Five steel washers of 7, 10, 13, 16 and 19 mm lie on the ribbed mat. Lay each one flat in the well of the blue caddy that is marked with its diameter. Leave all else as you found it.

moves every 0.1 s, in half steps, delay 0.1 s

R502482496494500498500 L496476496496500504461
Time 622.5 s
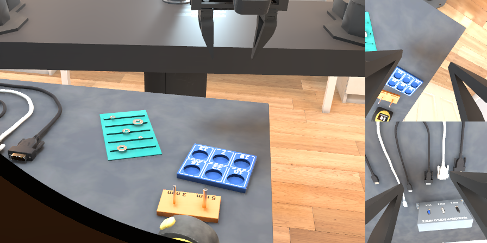C529 R417556410499600502600501502066 L525569431502600502600498501066

L484480493494510506500
L467486492490524509500
L453490489487536511500
R502482496496500498500 L441494489485542513500
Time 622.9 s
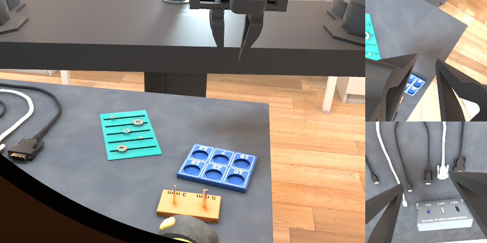C529 R417556410499600502600501502066 L524569430501600500600499495027

L437494490483544515500
L437494490483544515500
R502482496 L439494487483542515500
L439494485485542515500
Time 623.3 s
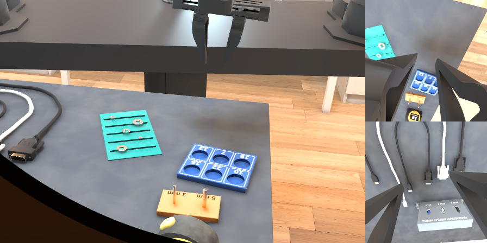C529 R417556410499600502600501502066 L516572429495600494596504471027

L439494485485544515500
L441492487485544515500
L441492489483542515500
L441492489483542515500
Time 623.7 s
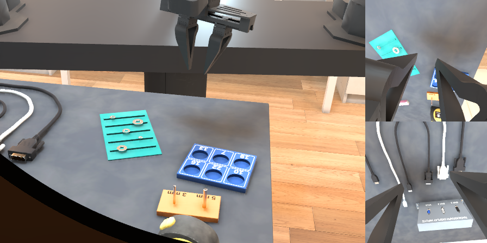C529 R417556410499600502600501502066 L509574427488599491586506449027

L439492491483544515500
L439494491485544515500
L441494489485544515500
L441494489485542515500
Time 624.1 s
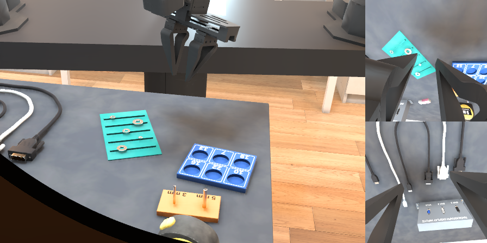C529 R417556410499600502600501502066 L502577426480597488571506430027

L443494489485542515500
L443494489483542515500
L445496489483542517500
L449498485485540517500
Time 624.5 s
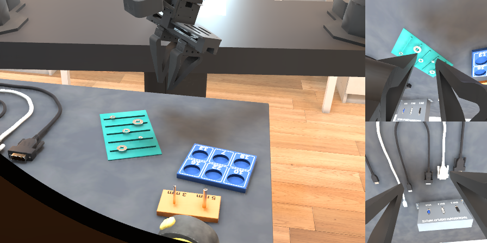C529 R417556410499600502600501502066 L495581425471595487550504413027

L457506484485540515500
L467516488487540513500
L469514490489532511500
L467502490493518510500
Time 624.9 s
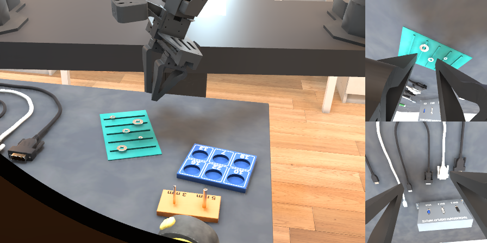C529 R417556410499600502600501502066 L490585425465593489530501405027

L465490490495506510500
L469482490
L473480491494502508500
hold
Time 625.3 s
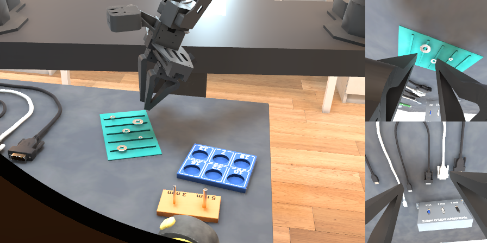C529 R417556410499600502600501502066 L487589424463592490526500403027

hold
hold
L484476499
L486492507492510502500
L487510513490516499500
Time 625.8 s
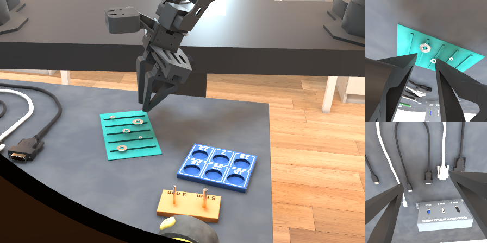C529 R417556410499600502600501502066 L487589423462592490526500403027

L483514511490516499500
L476506505
L474494499494504502500
L476482493
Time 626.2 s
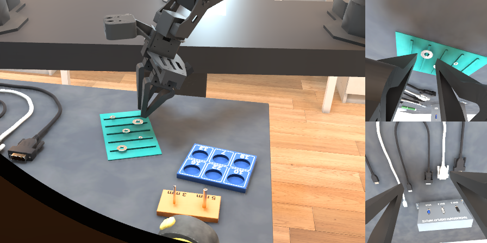C529 R417556410499600502600501502066 L486594425464593490519497402027

hold
hold
L484474497
hold
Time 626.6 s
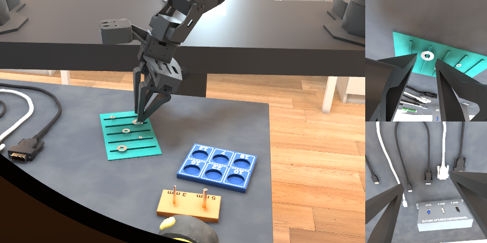C529 R417556410499600502600501502066 L485595424464593489519496402027

L484474497
L482478497
L480482495
L478484495496502506500
L478482497
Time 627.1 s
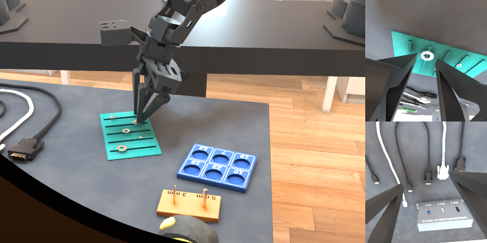C529 R417556410499600502600501502066 L484595424464593489519496402027

hold
hold
L482474499
hold
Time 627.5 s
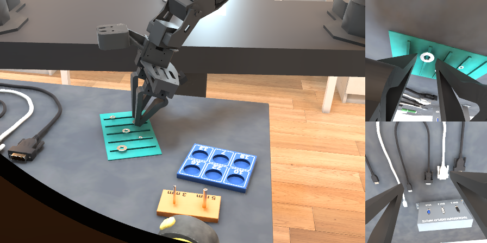C529 R417556410499600502600501502066 L484597424464593489519496402027

L484472497
L486464495
L488458493494500508489
L490458493
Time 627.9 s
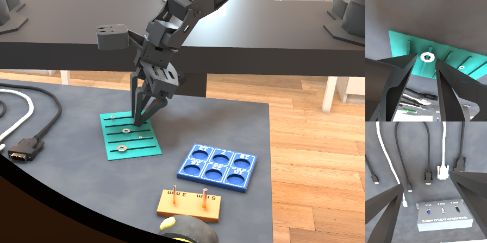C529 R417556410499600502600501502066 L483597424464593489519496402027

hold
L490456493
L490452493
L485434489492500508500
L487412485491500511500
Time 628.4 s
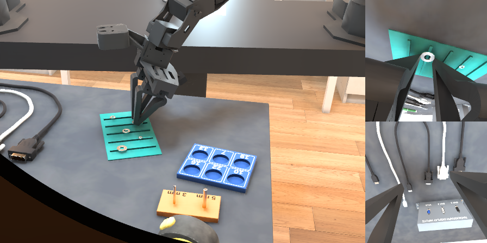C529 R417556410499600502600501502066 L483597424463592489519496402018

L505402474
L530398460493500510500
L563410440
L592424421
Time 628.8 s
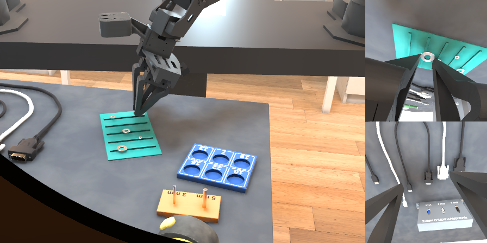C529 R417556410499600502600501502066 L485591423462592488517495402018

L609434408494496506500
L615438405494496506500
L613444411
L609448416496498506500
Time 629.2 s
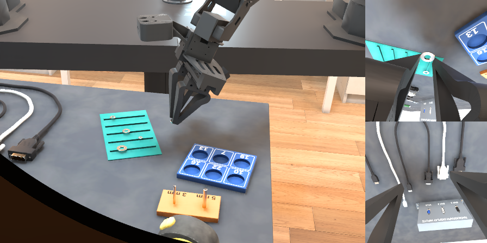C529 R417556410499600502600501502066 L503589411463592489518495402018

L607452418494498504500
L604458420
L590470427496498504500
L570484436496498504500
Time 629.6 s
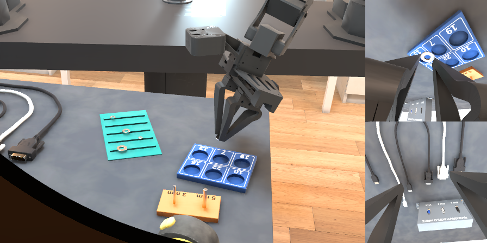C529 R417556410499600502600501502066 L522590398464593489518496402018

L536490456
L502496472
L483494487
L475488491
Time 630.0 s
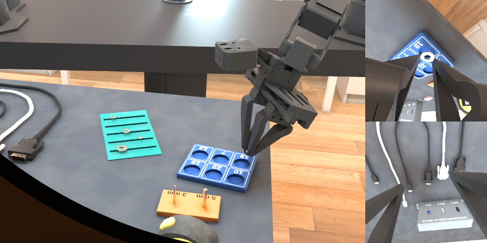C529 R417556410499600502600501502066 L528592394464593490519496402018

L477482491494502504500
hold
hold
hold
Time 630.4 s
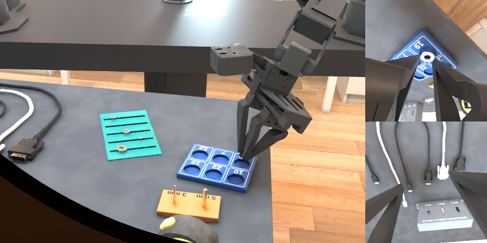C529 R417556410499600502600501502066 L527593394464593490519496402018

L485480491
L483484491496500502500
L481488491
L479486491
hold
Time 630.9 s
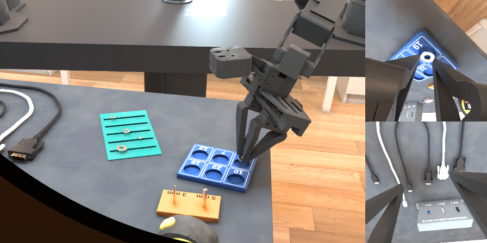C529 R417556410499600502600501502066 L526594393464593490519497402018

L484478493
hold
hold
L489470491
L489464491494500504503
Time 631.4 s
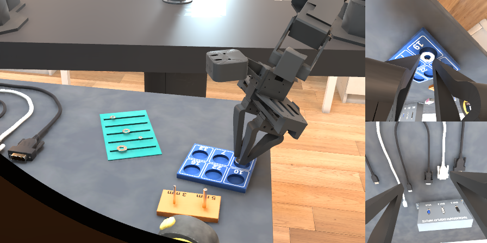C529 R417556410499600502600501502066 L526595393464593490519497402018

L489462491
L489458489
L487440485490500507500
L481420483487498511503
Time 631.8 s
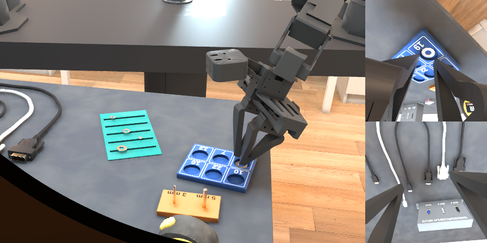C529 R417556410499600502600501502066 L526595394465593491519497402021

L461410488485494517500
L436408500483490523500
L405436519485486525500
L376466537488484527500
